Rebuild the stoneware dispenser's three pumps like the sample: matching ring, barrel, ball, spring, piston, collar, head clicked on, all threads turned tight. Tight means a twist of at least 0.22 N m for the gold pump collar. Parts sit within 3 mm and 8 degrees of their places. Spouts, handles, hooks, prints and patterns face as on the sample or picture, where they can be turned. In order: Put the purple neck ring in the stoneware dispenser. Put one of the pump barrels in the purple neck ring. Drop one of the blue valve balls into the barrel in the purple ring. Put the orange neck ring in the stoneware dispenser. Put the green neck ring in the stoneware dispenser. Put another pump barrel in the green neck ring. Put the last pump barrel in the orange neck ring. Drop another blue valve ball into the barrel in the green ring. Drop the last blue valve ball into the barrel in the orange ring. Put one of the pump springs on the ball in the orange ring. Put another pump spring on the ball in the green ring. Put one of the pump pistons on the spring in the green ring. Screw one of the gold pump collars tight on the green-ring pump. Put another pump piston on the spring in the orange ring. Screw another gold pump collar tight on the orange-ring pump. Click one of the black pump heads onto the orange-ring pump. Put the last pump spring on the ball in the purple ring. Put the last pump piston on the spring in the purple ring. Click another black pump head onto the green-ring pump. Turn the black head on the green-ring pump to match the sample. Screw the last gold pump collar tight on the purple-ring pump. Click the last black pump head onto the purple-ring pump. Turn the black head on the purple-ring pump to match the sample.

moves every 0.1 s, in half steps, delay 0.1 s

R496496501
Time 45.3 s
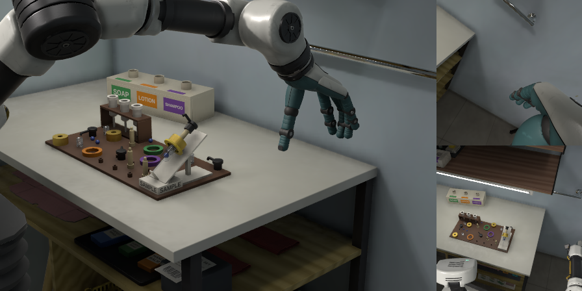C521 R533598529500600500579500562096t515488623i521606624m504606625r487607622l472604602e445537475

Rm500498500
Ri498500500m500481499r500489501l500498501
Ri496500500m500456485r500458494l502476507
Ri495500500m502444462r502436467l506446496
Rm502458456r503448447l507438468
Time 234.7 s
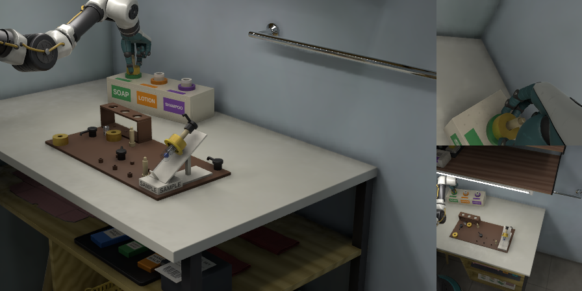C521 R430636786499600500521500598029t511525624i525569625m506572625r490540561l479539555e376605704

R500494497500538497500t512534487m500482494r500501497l500501498
R500494497500528497500
R502494496499520498500t516534487r500501498
R499496498500500500500
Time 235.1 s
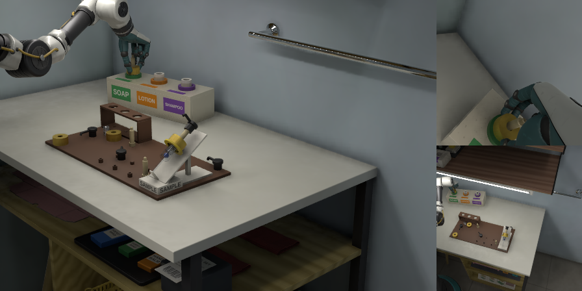C521 R430636787500600500547500588029t507526623i525567625m506572625r490541558l479540552e373609704

Rt518534487i496485495m499481493l500501499
Rr500501499
Rt518534486l500501499
hold
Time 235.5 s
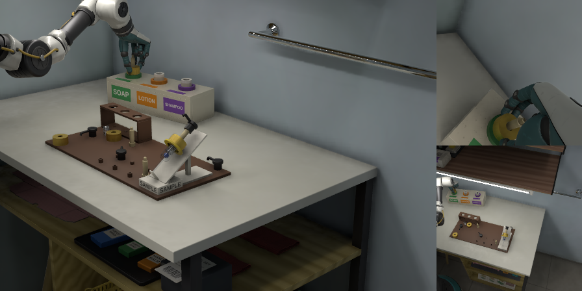C521 R430636787499600501546500589029t508525624i525568625m506571625r490542557l478541551e373609704

Rt517533487m500482493
Rt509517496i498493498m500491497
R498494497t500499500i500501500m499500500
Rt500498500i500502500m499502500
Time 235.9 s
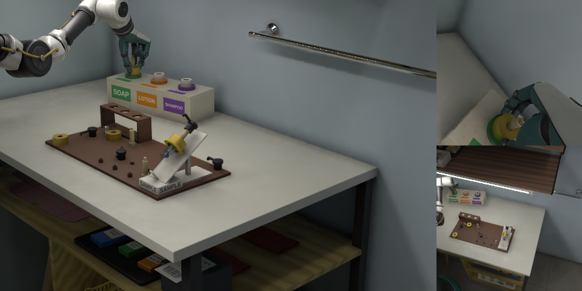C521 R430636787499600501546500589029t509525624i526568625m506571625r490543556l478541551e373609704

Rt500496500i500504500m500504500
R498494497t503491500i499508500m500508500r500498502l500499502
R496492498t505492500i499508500m501507500r500499504l500499503
R497486500t505496500i498505500m500501500r500497505l501498506
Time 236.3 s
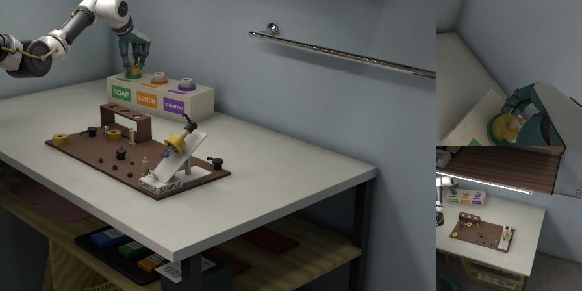C521 R430635787499600500547500588039t508521624i526573625m506576625r490542556l478541551e373609704

R497478500t504500501i499501500m500497500r500499506l500500504
R497460500i499499500l500500502
R496438498r500501503l500500502
R498430494t501501500r500500502
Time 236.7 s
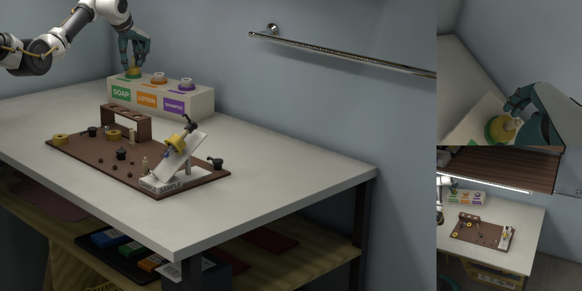C521 R430633787499600500547500588046t514516624i524577625m506577625r490540562l478540556e373608705

R499438486r500500502
R504454465500494500500l501500502
R509466441500484500500
R513478423500472500500
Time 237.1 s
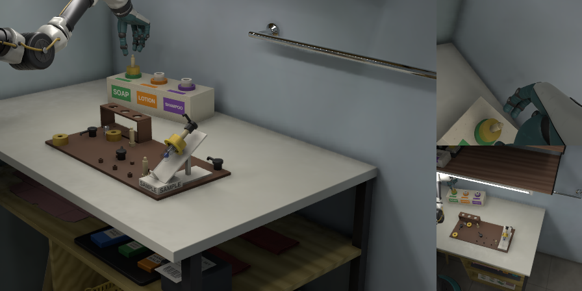C521 R431620784500600501547500588044t515517624i524577625m506577625r490540565l478540558e375604705

R514482418500466500500l500499501
R511486420500462500500
R509492424500460500500
R509498424500460500500
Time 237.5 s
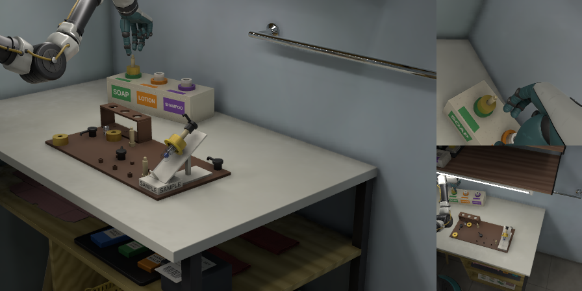C521 R434617769500600501527499596044t515517624i524577625m506577625r490540566l479539560e385609692

R510504423498462501500
R511508424498464501500
R511512427501466502500
R508512437501474502500
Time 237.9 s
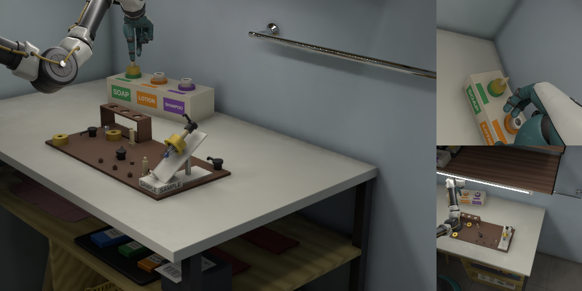C521 R436618754500600500501500600044t515517624i524577625m506577625r490540566l479539560e396609675

R506508454501484502500
R501502474500492500500
hold
hold
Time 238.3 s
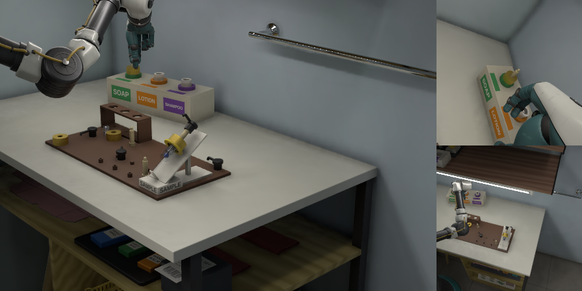C521 R438621745500600501488499599044t515517624i524577625m506577625r490540566l479539560e402606662

hold
R499498498
B500500499
B500500491
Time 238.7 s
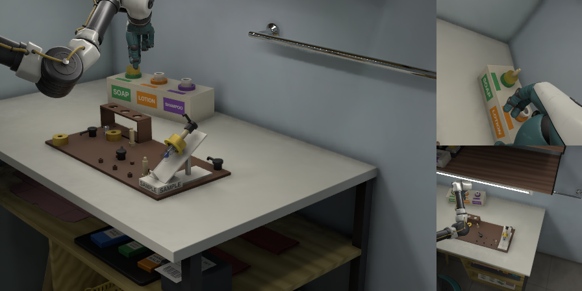C521 R438621745500600500487500599044t515517624i524577625m506577625r490540566l479539560e402606662

B500500477
B500500461
B500500448
B500500436
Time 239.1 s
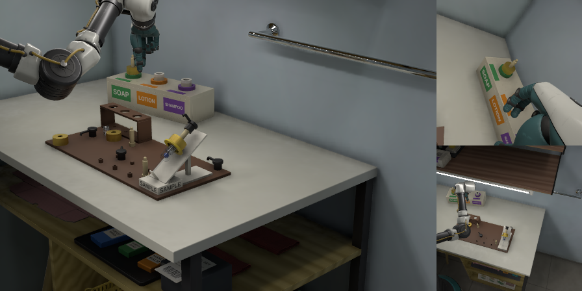C521 R443621736500600500493500600044t515517624i524577625m506577625r490540566l479539560e402606655

B500500430
B500500425
B500500425
B500500428
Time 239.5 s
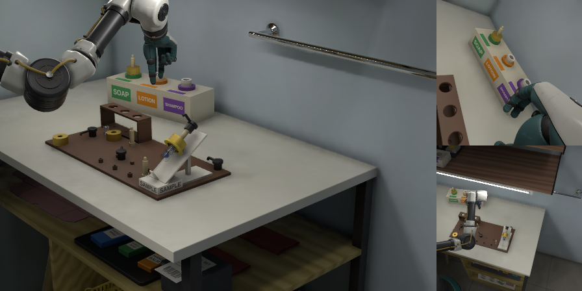C521 R456621703500600500513500599044t515517624i524577625m506577625r490540566l479539560e400606632

B500500436
B500500446
B500500460
B500500475
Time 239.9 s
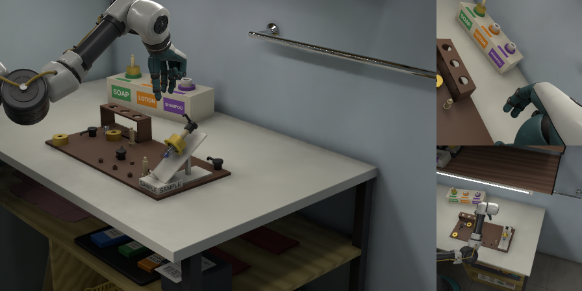C521 R462621673500600501529499596044t515517624i524577625m506577625r490540566l479539560e394606611

hold
hold
hold
hold
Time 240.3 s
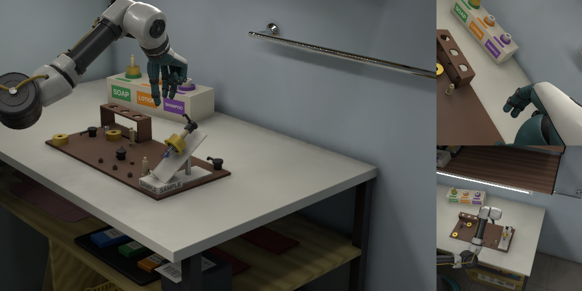C521 R463621662500600501535499594044t515517624i524577625m506577625r490540566l479539560e392606606

hold
R494502492500496500500t500502500i500498500m500498500
R491510482500490500500t500512500i500488500m500488500
R487522465500480500500
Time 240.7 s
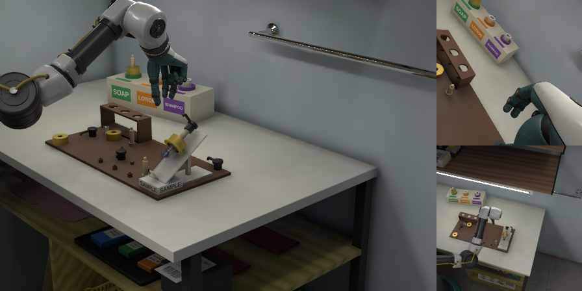C521 R463621662500600500535500594044t515517624i524577625m506577625r490540566l479539560e392606605

R481530454500472500500t500512500i500488500m500488500
R480534450500466500500t501503499i499498499m500498499
R482532451500464500500t501513496i499493498m500493497r500500498l500501498
R483532453500462500500t500502499i500499499m500498499r499500500l500500499
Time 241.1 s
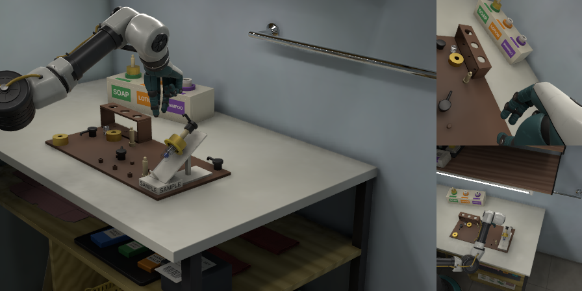C521 R461626655500600500521500598018t515530624i524564625m506564625r490540566l479539560e390603596

R481532454500462500500t501513496i499493499m500493498r500500499l500501498
R480534453500460500500t502520492i498489497m500490496r500500497l501500497
R479536448500462500500t500497501i500503501m500502501r500500501l501500501
R480536450500466500500t500503500i500499500m500498500r500501500l501500500
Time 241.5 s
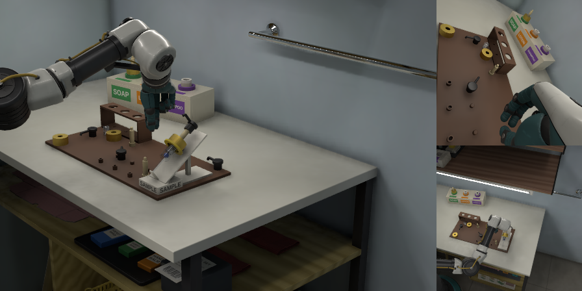C521 R457635645500600500491500600000t516544620i522556623m506556622r490540564l479540558e390601592

R482536456500474500500t499486505i501506502m500506504r500500503l500500503
R486532471500484500500t500500501i500498500m500499500r500500501l500500501
R492524486t499492503i501502501m500503502
R495512496
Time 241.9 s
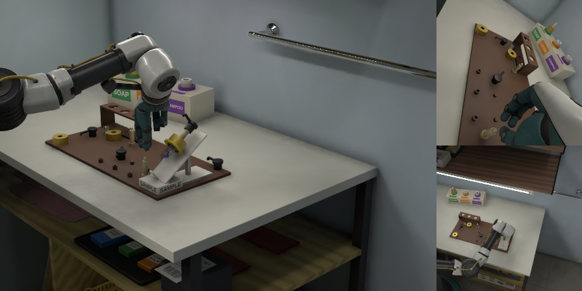C521 R455642637500600501474499597005t516539622i523559624m506558624r490540565l479539559e389600590

hold
hold
hold
hold
hold
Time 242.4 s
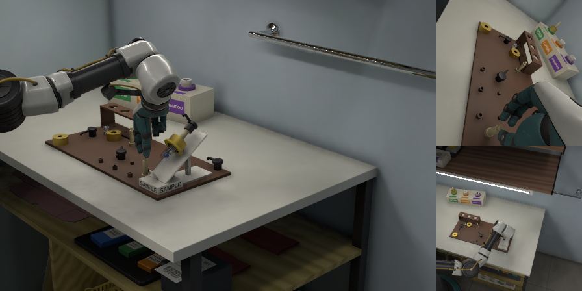C521 R454645636500600501473499596011t515534624i524560625m506560625r490540566l479539559e388601590

R498494501
hold
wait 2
R497504500
R494512499
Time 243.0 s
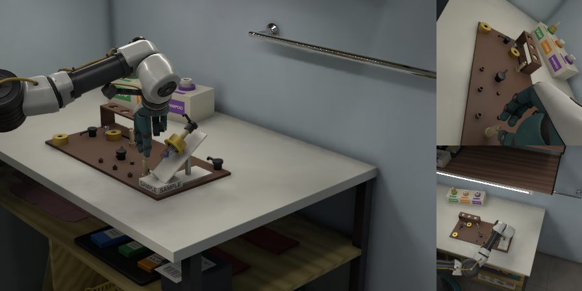C521 R455644636500600501473499596011t515534624i524560625m506560625r490540566l479539559e389601590

R496524501
R496530501
R496528501499500498500
R497518500
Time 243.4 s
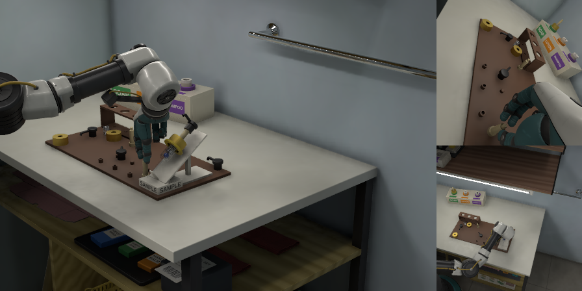C521 R454649636500600501473499596011t515534624i524560625m506560625r490540566l479539559e388603591

R496506501
R496500501
hold
hold
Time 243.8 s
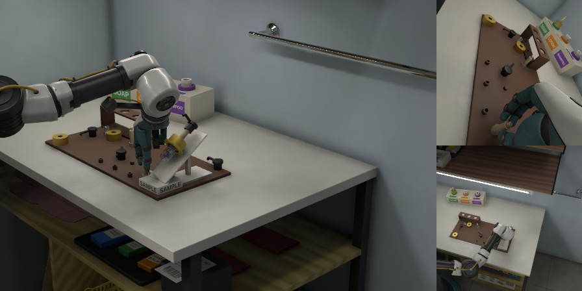C521 R454652636500600500473500596011t515534624i524560625m506560625r490540566l479539559e388605592

Rt500506500i500496500m500495500
hold
Rt500506500i500496500m500495500
Rt500502499i499500500m500499499
Rt501508497i499497499m500497498
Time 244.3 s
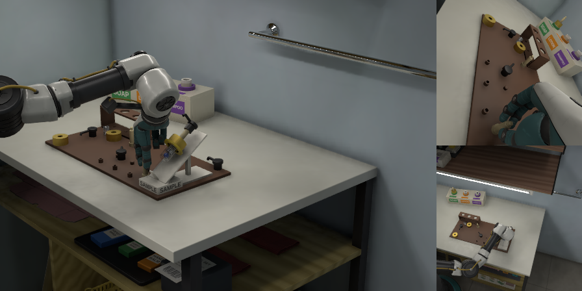C521 R454652636500600500473500596005t515537625i524558625m506556626r490540566l479539559e388605592

Rt502514495i499494498m500494497r500500497l500500497
Rt502518493i499491497m500492496
Rr500500497l501500497
R497488500m499492496r500500497l501501498
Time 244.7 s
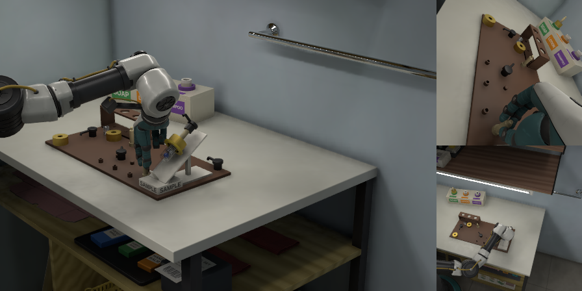C521 R454652636500600500473500596002t515539624i524557625m506556625r490540564l479539557e388605592

R497476500l501501498
R497454500t501515494r500500497l500500498
R496430501i497490496r500500497l500500498
R498412501500508500500
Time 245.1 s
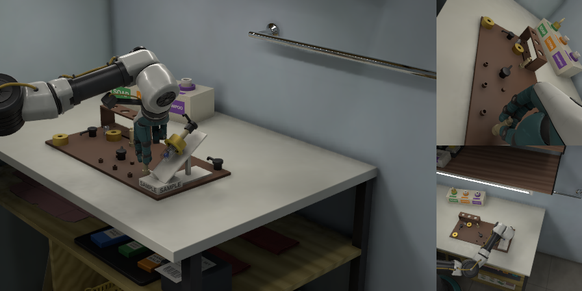C521 R454650636500600500473500596001t515540624i524558626m506554624r490540561l479540555e388603591

R501406502500520500500m500495498r500501497l500501498
R510414503500532500500
R516426505500538500500
R523440508501540502500r499501499l500501499
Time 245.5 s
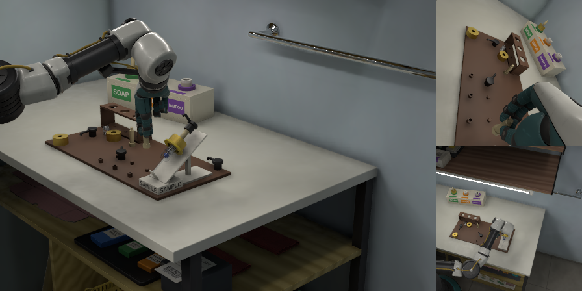C521 R455632636501600499484501599001t515540624i524558625m505554624r490541557l479541552e389594585

R532448509500542500500
R538450511500542500500
R541450515500540500500t501514495r500502499
R538456514500534500500
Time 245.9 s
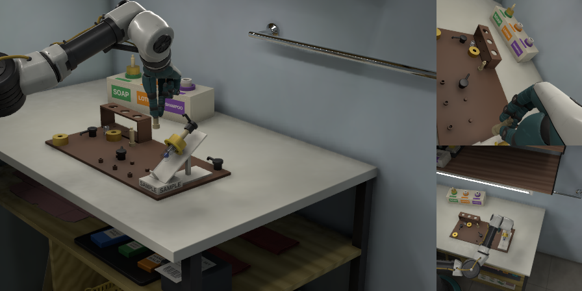C521 R461622637500600500509501600001t515540624i524558625m505554624r490542557l478542551e390592585

R530464510499524498500
R519476506499514498500
hold
hold
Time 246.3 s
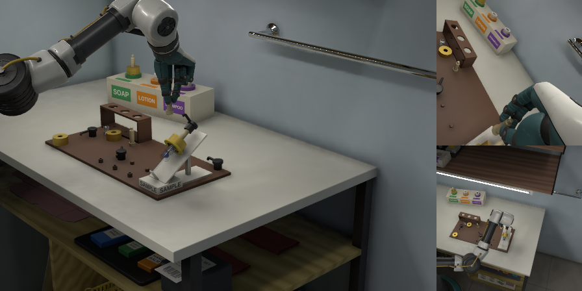C521 R468615640499600500529501596001t515540624i524558625m505554624r490543556l478542551e393594593

hold
hold
B500499501
B499495509
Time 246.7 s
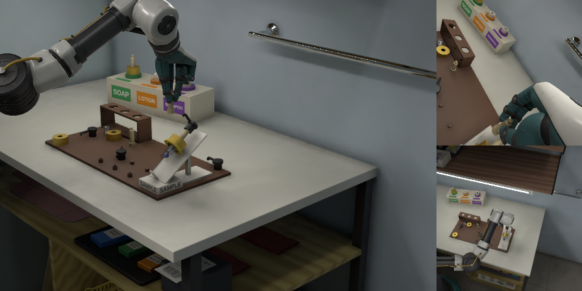C521 R469614640500600499530501595001t515540624i524558625m505554624r490543556l478542551e393594594

B497487524
B495477542
B494468557
B493463566
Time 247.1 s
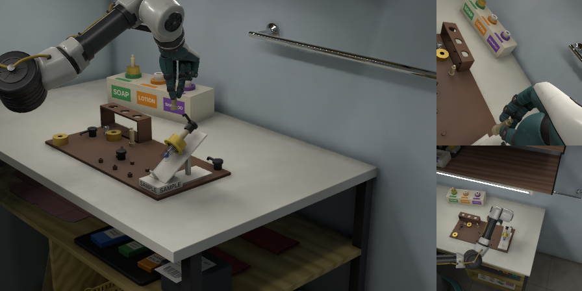C521 R471614648500600499524501597001t515540624i524558625m505554624r490543556l478542551e399594597

Ri498489496m500496499 B492461570
B493462568
B494465563
B495472550
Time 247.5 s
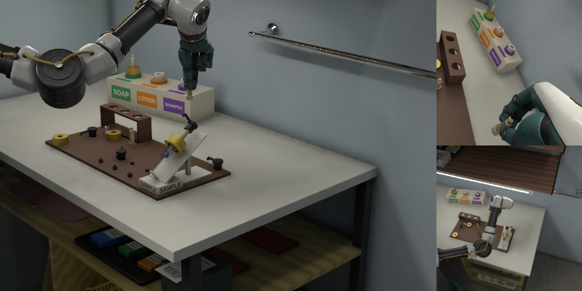C521 R479614671500600500505500600001t515540624i524558625m505554625r490543556l478542551e417594607

B496481536
B498491518
B497495511
B494491518
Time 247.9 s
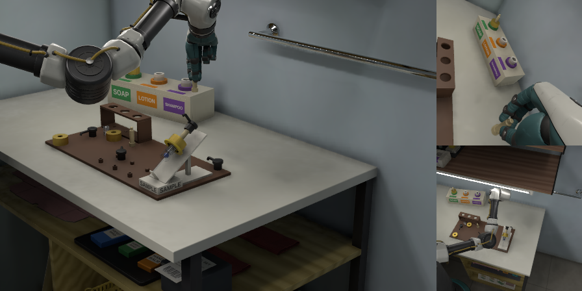C521 R481615684500600499494501600001t515540624i524558625m505554625r490543556l478542551e427594615

B489483535
B484475550
B481470560
B480467566
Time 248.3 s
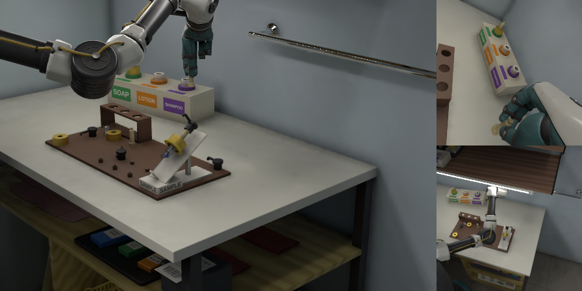C521 R479614693500600499487501599001t515540624i524558625m505554625r490543556l478542551e432594619

B480466568
B481468565
B483472557
Rt501513495i497488495m500496497 B487479544
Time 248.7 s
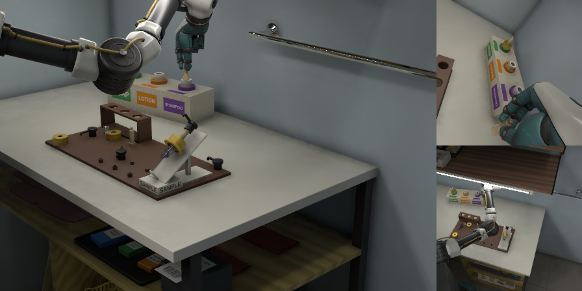C521 R474614713500600499467501594001t515540624i524558625m505554625r490543556l478542551e441594631

B491487528
B496494513
B495496512
B488492524
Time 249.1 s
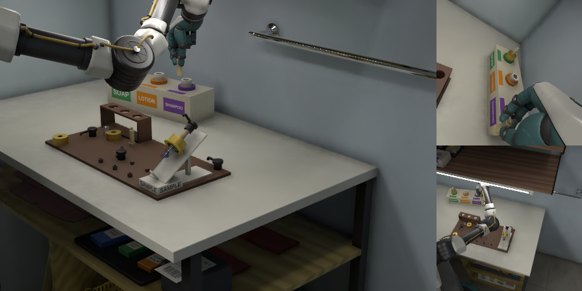C521 R470614722500600499459501591001t515540624i524557625m505554624r490543556l478542551e444594638

B480486543
B473480558
B469477566
B467476570
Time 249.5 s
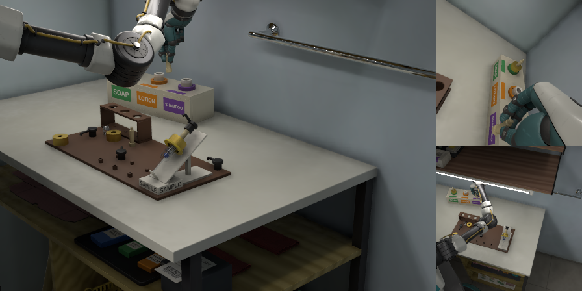C521 R461614731500600499449501586001t514540624i523557625m505554624r490543556l478542551e446594643

Rm501497499 B468477568
B471479563
B477483551
B484488536
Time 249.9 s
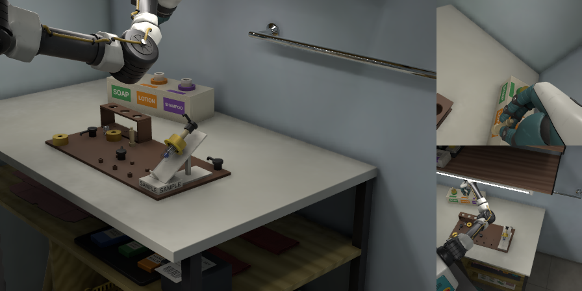C521 R445614741500600500433501575001t515540624i524557625m506554625r490543556l478542551e445594653

B492494517
hold
hold
hold
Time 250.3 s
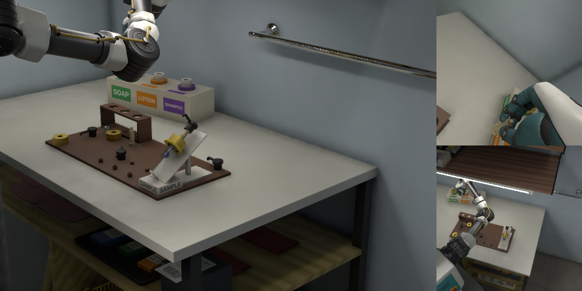C521 R439614744500600500429501570001t515540624i524558625m506554625r490543556l478542551e445594656

hold
hold
hold
hold
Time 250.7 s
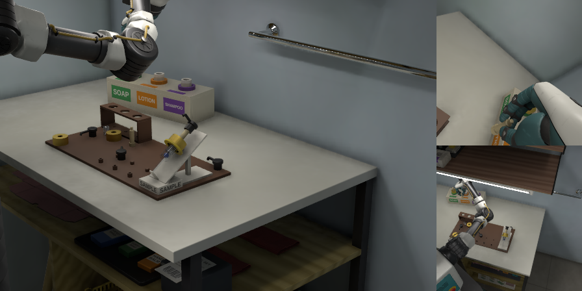C521 R438614745500600500429501570001t515540624i524558625m506554625r490543556l478542551e445594656

hold
R505496506500506500500
R512498516500512500500
R520500530500522500500
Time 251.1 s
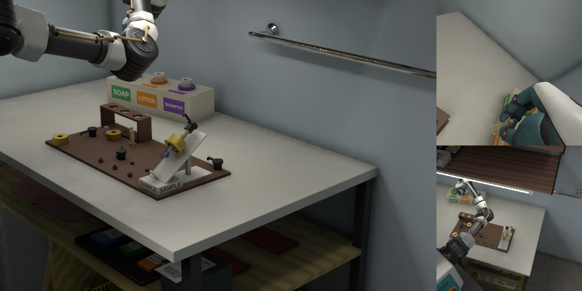C521 R439614745501600500429501571001t515540624i524558625m506554625r490543556l478542551e445594656

R525502537500532500500
R527502540502538499500
R526502538502538499500
R525500537502538499500
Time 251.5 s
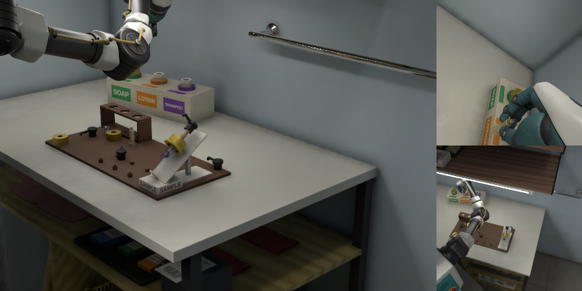C521 R444615752500600499444501583001t515540624i524558625m506554625r490543556l478542551e439595662

R525500537502540499500
R526500538502540499500
R527502540502538499500
R529502543502536499500
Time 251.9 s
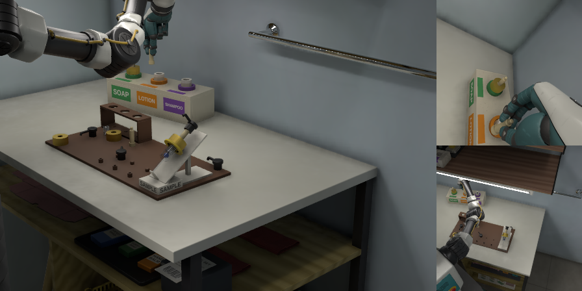C521 R449616760500600500468500595001t515540624i524558625m506554625r490543556l478542551e433595668

R527506540502530499500
R517512527500518497500
R507516510500508497500
R502512499
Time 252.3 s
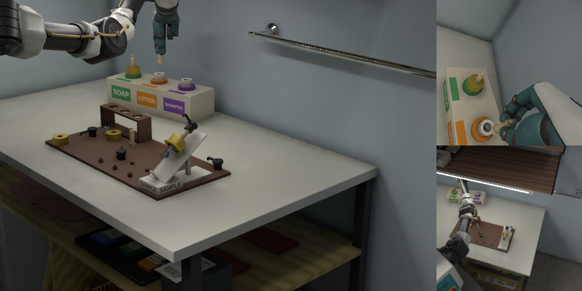C521 R454618768500600500488500599001t515540624i524558625m506554625r490543556l478542551e425590675

hold
hold
R496494495
hold
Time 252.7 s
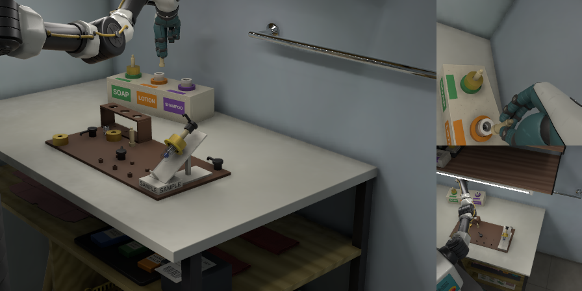C521 R455620769500600500489500599001t515540624i524558625m506554625r490543556l478542551e424590676

hold
R495502496503500500500
R492506496506500501500
R492512496508500501500
R492512496510500500500
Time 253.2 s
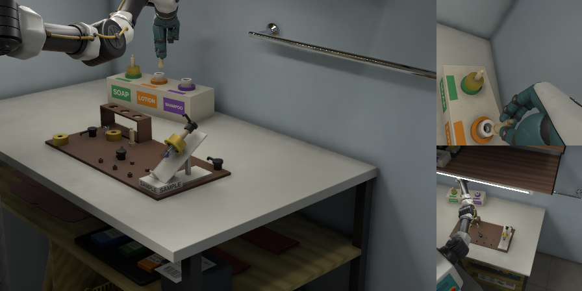C521 R454621769500600502489498599001t515540624i524558625m506554625r490543556l478542551e425592674

R489514496511500502500
R489514496510500500500
R492514496
R495516496503500500500
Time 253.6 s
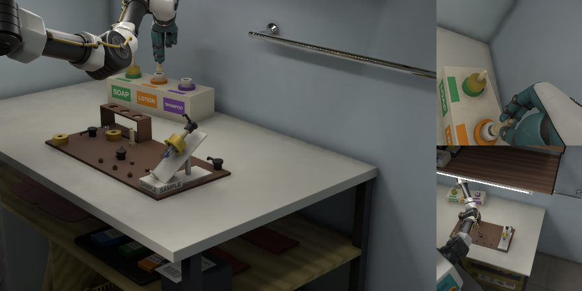C521 R453625769500600508489492599001t515540624i524558625m506554625r490543556l478542551e429599669

R498516497
R499516496
R496518495
R495518494
